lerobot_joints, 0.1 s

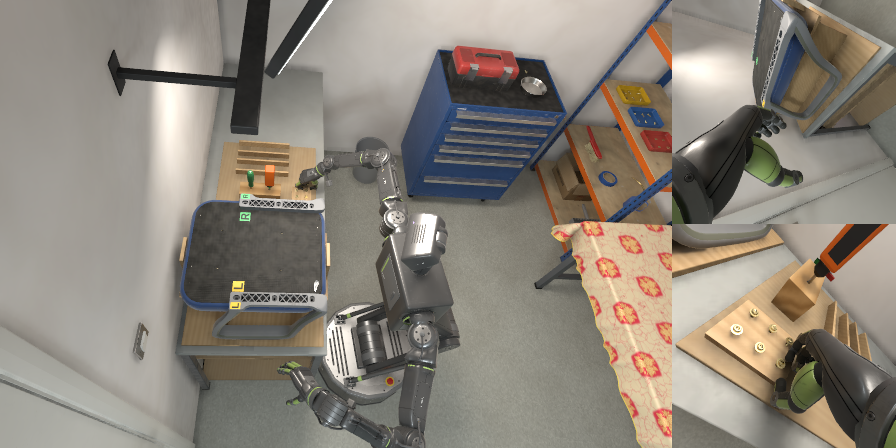R joints 91 99 -133 69 154 -26 -71, 291 -678 762, 0 -1 -100, 100 -5 0, 17, tips 17 24 106, 17 69 107, 6 44 74, -10 40 66, -21 39 60. L joints 68 69 -38 102 107 -77 -71, 487 303 1105, 58 0 -81, 2 100 1, 73, tips 15 -3 125, 21 -91 126, 4 -91 125, -13 -91 122, -27 -92 108. Torso joints 392. Base. Camera 567 560 2486, -19 -50 -84, -98 15 13
{"right_j1.pos": 91.1, "right_j2.pos": 98.6, "right_j3.pos": -133.0, "right_j4.pos": 69.1, "right_j5.pos": 154.1, "right_j6.pos": -26.0, "right_j7.pos": -71.1, "right_grip.pos": 18, "right_thumb_x.pos": 17.0, "right_thumb_y.pos": 24.2, "right_thumb_z.pos": 106.4, "right_index_x.pos": 17.2, "right_index_y.pos": 68.5, "right_index_z.pos": 107.2, "right_middle_x.pos": 6.1, "right_middle_y.pos": 43.8, "right_middle_z.pos": 74.3, "right_ring_x.pos": -9.8, "right_ring_y.pos": 40.3, "right_ring_z.pos": 66.2, "right_little_x.pos": -21.0, "right_little_y.pos": 39.2, "right_little_z.pos": 59.9, "left_j1.pos": 67.8, "left_j2.pos": 69.0, "left_j3.pos": -37.5, "left_j4.pos": 102.2, "left_j5.pos": 106.7, "left_j6.pos": -76.7, "left_j7.pos": -71.1, "left_grip.pos": 76, "left_thumb_x.pos": 14.6, "left_thumb_y.pos": -2.6, "left_thumb_z.pos": 124.5, "left_index_x.pos": 21.3, "left_index_y.pos": -90.9, "left_index_z.pos": 125.5, "left_middle_x.pos": 3.9, "left_middle_y.pos": -90.7, "left_middle_z.pos": 125.5, "left_ring_x.pos": -12.6, "left_ring_y.pos": -91.3, "left_ring_z.pos": 121.5, "left_little_x.pos": -27.3, "left_little_y.pos": -92.3, "left_little_z.pos": 108.1, "t1.pos": 391.5, "forward.pos": 0.0, "left.pos": 0.0, "turn_left.pos": 0.0}

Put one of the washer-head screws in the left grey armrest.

{"right_j1.pos": 90.9, "right_j2.pos": 98.6, "right_j3.pos": -132.9, "right_j4.pos": 69.3, "right_j5.pos": 153.8, "right_j6.pos": -26.0, "right_j7.pos": -70.8, "right_grip.pos": 18, "right_thumb_x.pos": 17.4, "right_thumb_y.pos": 24.0, "right_thumb_z.pos": 106.9, "right_index_x.pos": 16.2, "right_index_y.pos": 70.5, "right_index_z.pos": 109.2, "right_middle_x.pos": 6.1, "right_middle_y.pos": 43.8, "right_middle_z.pos": 74.3, "right_ring_x.pos": -10.2, "right_ring_y.pos": 40.7, "right_ring_z.pos": 65.8, "right_little_x.pos": -20.8, "right_little_y.pos": 39.3, "right_little_z.pos": 59.7, "left_j1.pos": 67.9, "left_j2.pos": 68.9, "left_j3.pos": -37.5, "left_j4.pos": 102.2, "left_j5.pos": 106.7, "left_j6.pos": -76.8, "left_j7.pos": -71.1, "left_grip.pos": 76, "left_thumb_x.pos": 14.6, "left_thumb_y.pos": -1.8, "left_thumb_z.pos": 124.7, "left_index_x.pos": 21.4, "left_index_y.pos": -90.9, "left_index_z.pos": 125.5, "left_middle_x.pos": 3.9, "left_middle_y.pos": -90.9, "left_middle_z.pos": 125.5, "left_ring_x.pos": -12.6, "left_ring_y.pos": -90.7, "left_ring_z.pos": 121.4, "left_little_x.pos": -27.3, "left_little_y.pos": -92.1, "left_little_z.pos": 107.9, "t1.pos": 391.4, "forward.pos": 0.0, "left.pos": 0.1, "turn_left.pos": 0.0}
